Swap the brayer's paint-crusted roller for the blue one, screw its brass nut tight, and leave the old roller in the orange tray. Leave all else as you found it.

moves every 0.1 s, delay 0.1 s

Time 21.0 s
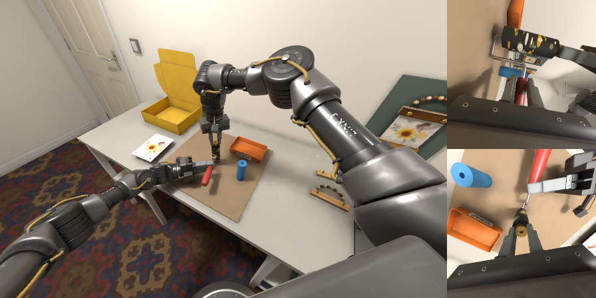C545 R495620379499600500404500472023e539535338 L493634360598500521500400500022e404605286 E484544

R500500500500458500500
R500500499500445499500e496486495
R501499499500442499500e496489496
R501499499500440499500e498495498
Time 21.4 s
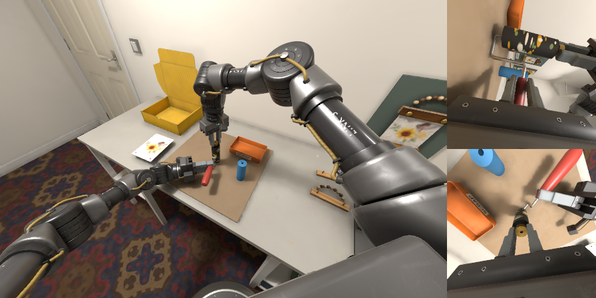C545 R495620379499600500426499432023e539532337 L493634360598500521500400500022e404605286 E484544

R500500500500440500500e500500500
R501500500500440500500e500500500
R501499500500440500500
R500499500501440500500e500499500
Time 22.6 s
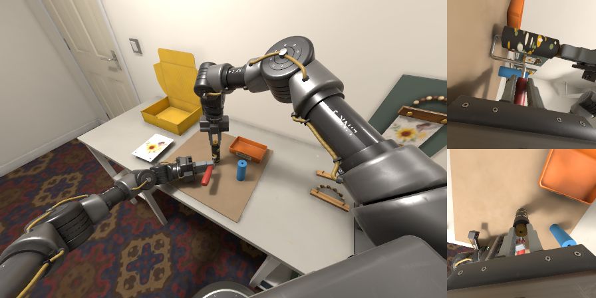C545 R495620379500600500599500511023e538531337 L493634360598500521500400500022e404605286 E484544

R500499500501439500500e501502501
R500499500500440500500
R501499500500440500500e500499500
R500499500500440500500e501501500
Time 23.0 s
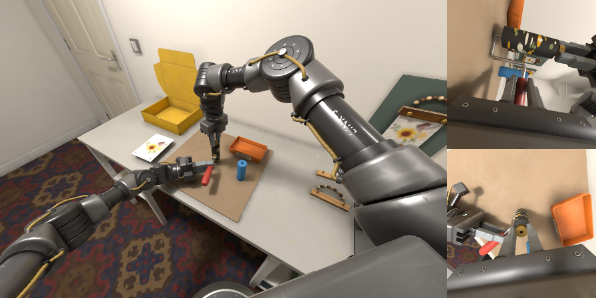C545 R495620379500600500559500581023e538530337 L493634360598500521500400500022e404605286 E484544

R500500500500440500500e501501500
R500499500500440500500e500498499
R500499500500442500500e501498499
R500499500500450500500
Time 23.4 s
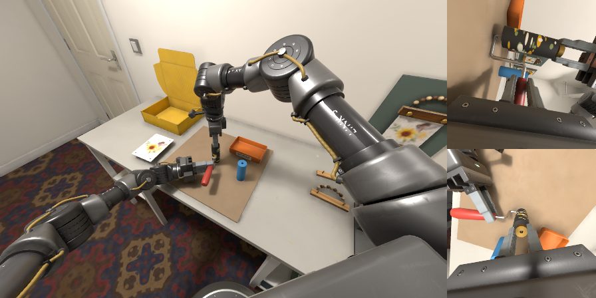C545 R495620379500600500479500598023e538530337 L493634360598500521500400500022e404605286 E484544

R500499500500460500510
R500499500500477500500
R500500499500491500500
R500500499
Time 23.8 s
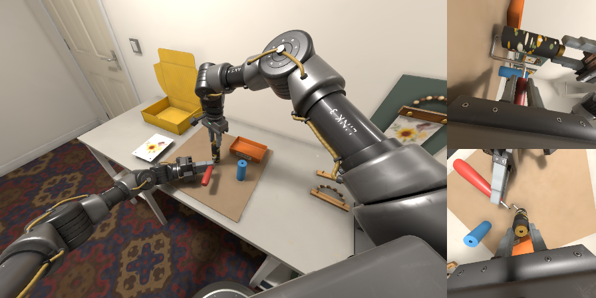C545 R495620379500600500431500572033e537528336 L493634360598500521500400500022e404605286 E484544

hold
hold
R500500499500520500500
R500500499500541500500
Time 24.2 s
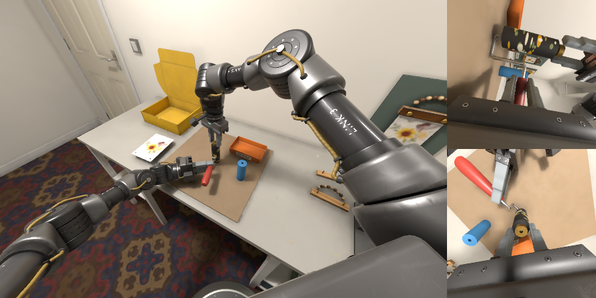C545 R495620379500600500431500572033e537528336 L493634360598500521500400500022e404605286 E484544

R500500500500554500500
R500500500500558500500
R500500500500560500500
R500500500500560500500
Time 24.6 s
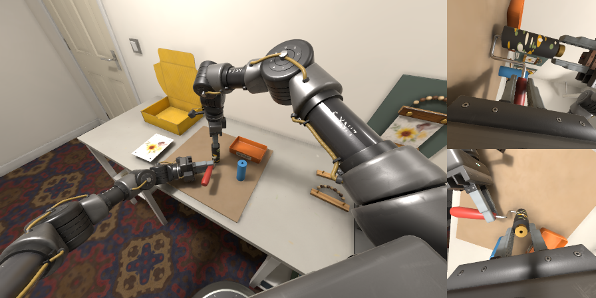C545 R495620379500600500498500600033e538532337 L493634360598500521500400500022e404605286 E484544

R501500500500560500500e501506502
R500500499500560500500e499499500
R500499499500560500500e499499500
R500499499500559500500e499499500
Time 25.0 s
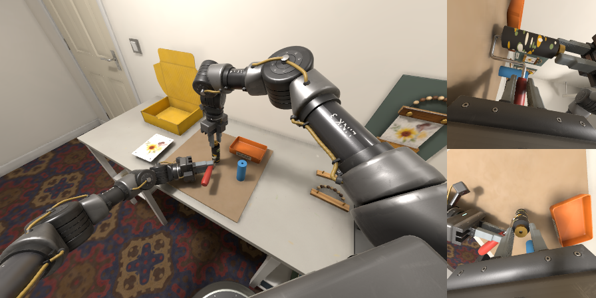C545 R495620379500600500573500568033e539535338 L493634360598500521500400500022e404605286 E484544

R500499500500560500500e500500500
R501500500500560500500e499500500
R500500500500560500500e500501500
R500500500500560500500e499500500
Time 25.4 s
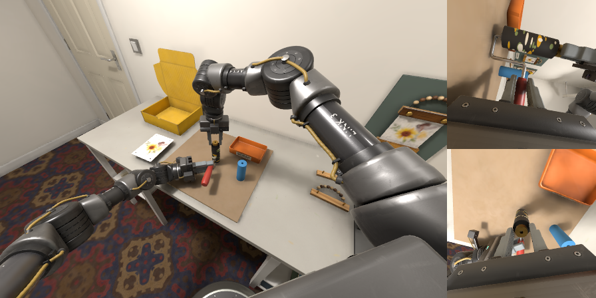C545 R495620379500600500600500493033e539535338 L493634360598500521500400500022e404605286 E484544

R500499500500561500500e499500500
R500500499500561500500e500500500
R500500499500560500500e500500500
R500500500500559500500e501500500
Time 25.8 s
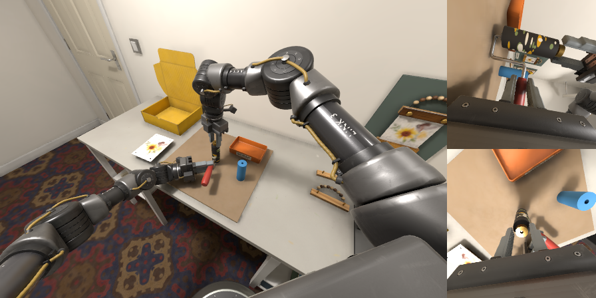C545 R495620379500600500561500421033e539535338 L493634360598500521500400500022e404605286 E484544

R501499500500561500500e499499500
R500500500500561500500e500501500
R500500499500560500500e499501500
R500500499499560500500e501501500
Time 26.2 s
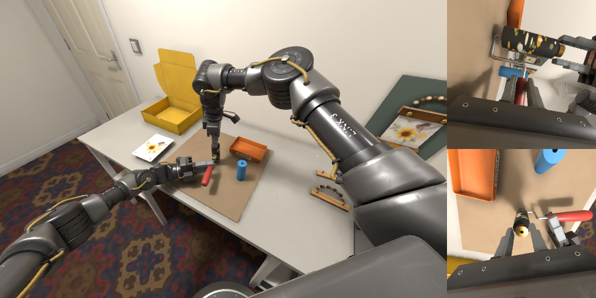C545 R495620379500600501483500402033e539535338 L493634360598500521500400500022e404605286 E484544

R500499499499560500500e500498499
R500499500500559500500e500501500
R500500500500550500500e501500500
R500500500500539500500
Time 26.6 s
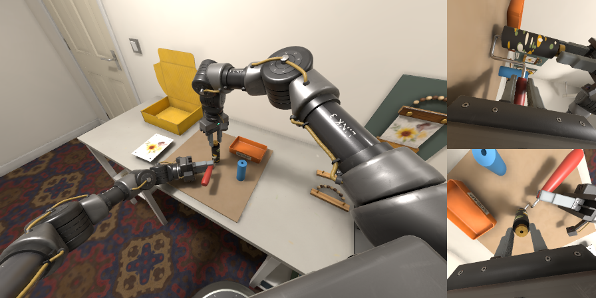C545 R495620379500600500416500445033e539535338 L493634360598500521500400500022e404605286 E484544

R500500500500522500500
R500500499500509500500
hold
R500500499500500500476
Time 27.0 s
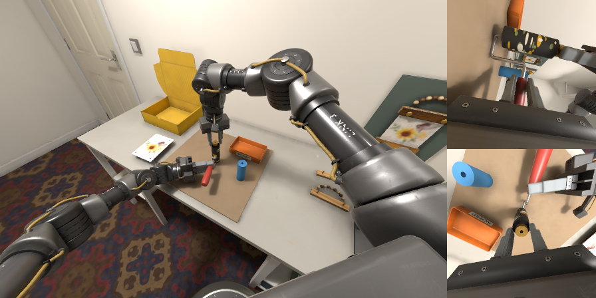C545 R495620379500600500404500470033e539536338 L493634360598500521500400500022e404605286 E484544

hold
hold
hold
hold
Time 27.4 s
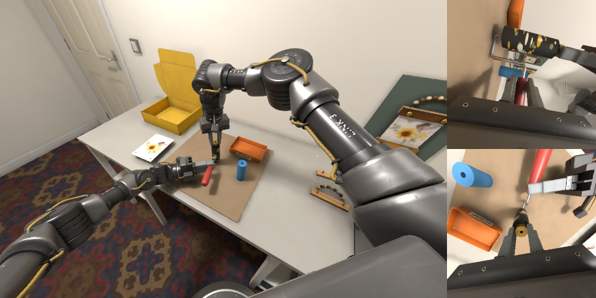C545 R495620379500600500404500470024e539536338 L493634360598500521500400500022e404605286 E484544

hold
R500499500500480500500
R500499500500460500500e499489497
R500499500500446500500
R501499500500443500500
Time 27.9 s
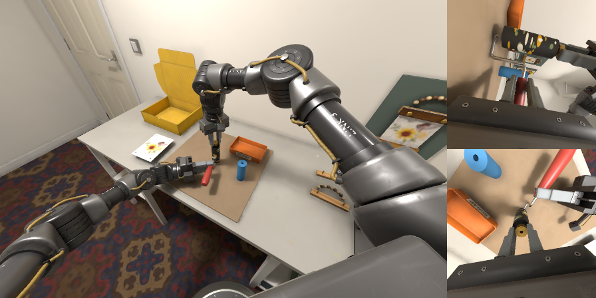C545 R495620379500600500421500439024e539535338 L493634360598500521500400500022e404605286 E484544

R501499500500441500500
R501499500500440500500e499496499
R500499500501440500500e500499500
R500499500501441500500e500499500
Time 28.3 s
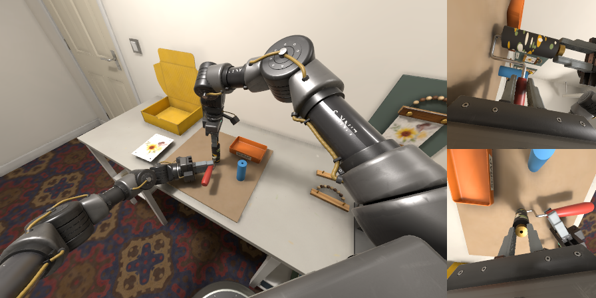C545 R495620379500600500491500400024e538531337 L493634360598500521500400500022e404605286 E484544

R500499500500440500500e500501500
R500499500500440500500
R501500500500440500500e500500500
R501499500501440500500e500499500
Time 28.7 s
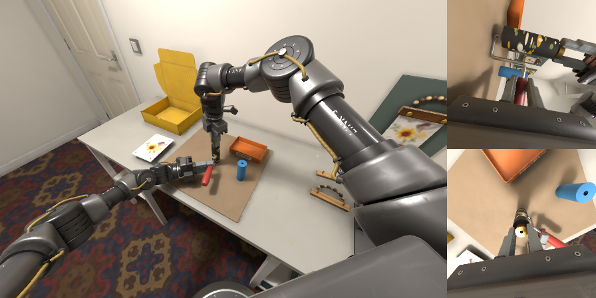C545 R495620379500600500568500426024e538531337 L493634360598500521500400500022e404605286 E484544

R501499500501440500500e501502501
R500499500501439500500
R500499500500441500500e499499499
R500499500501441500500e499500500
